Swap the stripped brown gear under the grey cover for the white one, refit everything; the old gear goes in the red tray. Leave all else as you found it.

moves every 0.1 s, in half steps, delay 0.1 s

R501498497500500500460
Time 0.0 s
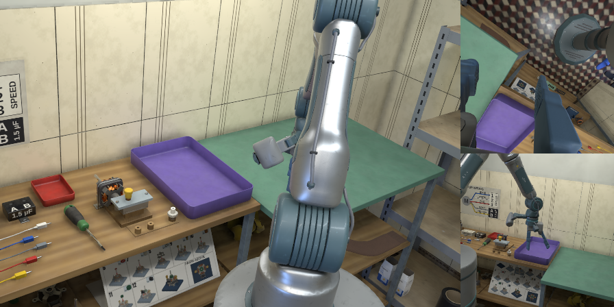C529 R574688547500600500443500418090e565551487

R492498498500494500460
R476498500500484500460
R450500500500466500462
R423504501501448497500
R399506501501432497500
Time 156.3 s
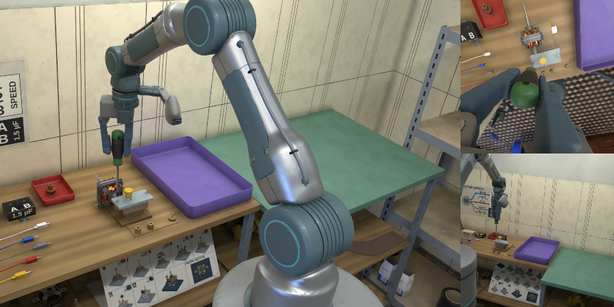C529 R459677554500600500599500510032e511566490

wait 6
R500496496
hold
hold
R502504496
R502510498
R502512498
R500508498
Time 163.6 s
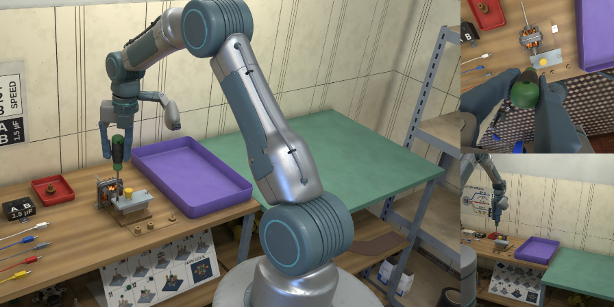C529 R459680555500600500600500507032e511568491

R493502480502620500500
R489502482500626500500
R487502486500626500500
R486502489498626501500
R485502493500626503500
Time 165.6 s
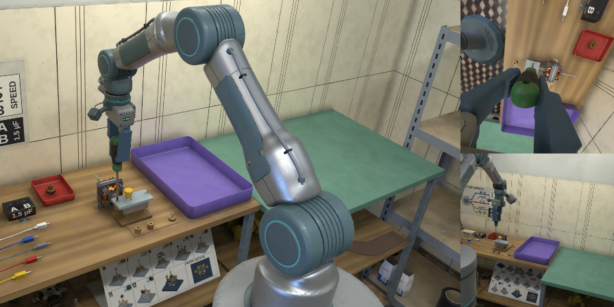C529 R453681559500600500455500589032e508573494

R512500495502576499500
R506500494502532498500
R502500496500506498500
hold
hold
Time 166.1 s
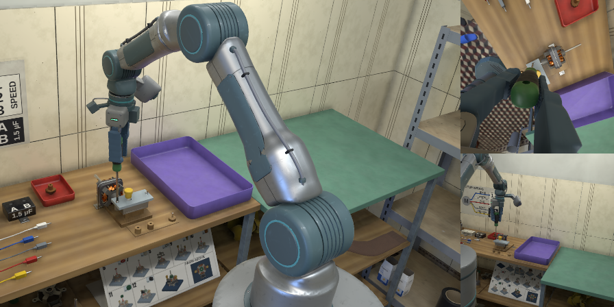C529 R455681559500600500510500599032e509572494

R502492496
R498484496500492500500
R492488497500450500500
R486498497500404500500
R484504495500380500500
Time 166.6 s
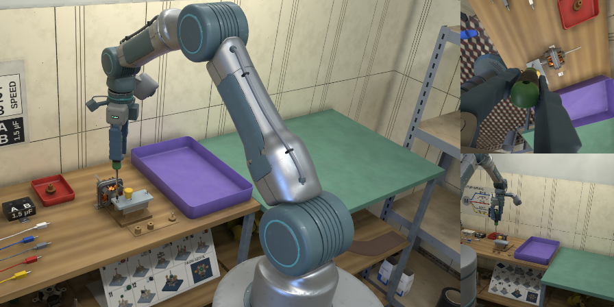C529 R455679559500600500497500600032e509571493

R484498492500376502500
R489496486499376502500
R491496482499376502500
R494496482498376501500
R495496480498376501500
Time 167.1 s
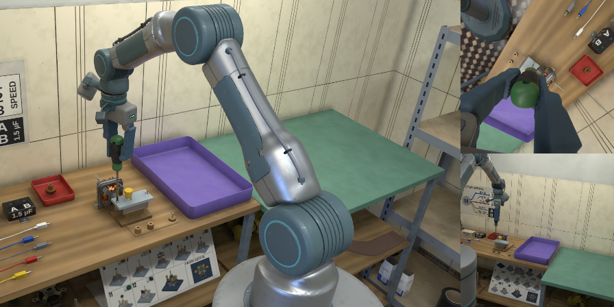C529 R451680557500600500410500543032e506572493

R500496480498376502500
R504496480498376502500
R510496482500376500500
R512498484500376500500
R514498486498376499500
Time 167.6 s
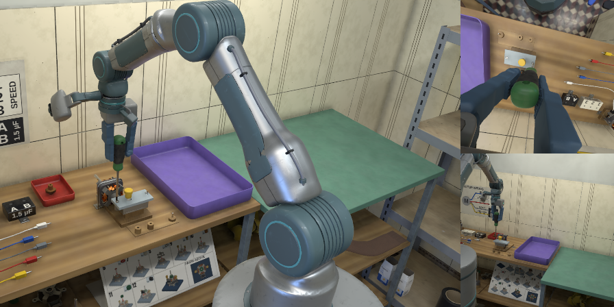C529 R451680553500600500422500438032e507570490

R517496489497376500500
R519496493497376499500
R520496497498376500500
R518498502500376500500
R515496505500376500500
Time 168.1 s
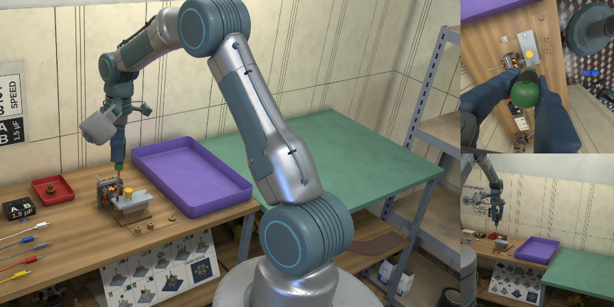C529 R455680551500600499521499402032e509567489

R514496508501376498500
R512496511500376500500
R507498512500376500500
R505498513500384500500
R502502508502424499500
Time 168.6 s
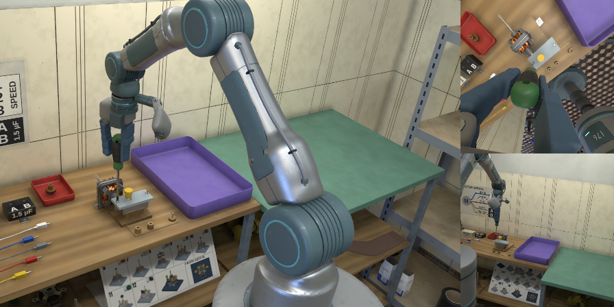C529 R458680554500600499597500476032e511568491

R500506500502478500500
R501504490502544500500
R499502482502596500500
R495502480502622500500
R491502482500626500500
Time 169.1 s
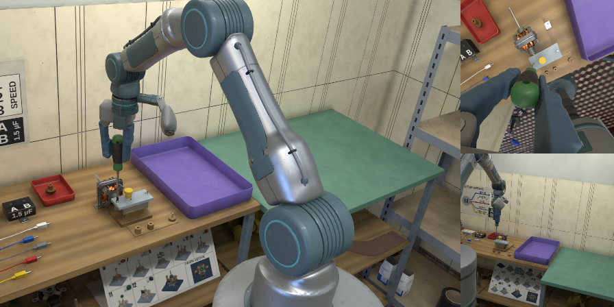C529 R458681554500600500597500476032e510568491

R488502486498626501500
R487502487500626503500
R486502492500626503500
R485502495501626503500
R484502500500626502500
